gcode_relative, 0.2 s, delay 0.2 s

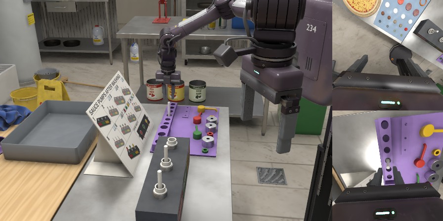R 321 -658 926, 0 0 -100, -90 44 0, 28. L 456 342 1297, 0 0 -100, 0 -100 0, 110. Base. Camera 774 817 1601, -26 -86 -44, -96 29 -2

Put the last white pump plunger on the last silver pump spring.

T1 G91 G1 X0.4 Y2.1 Z-12.4
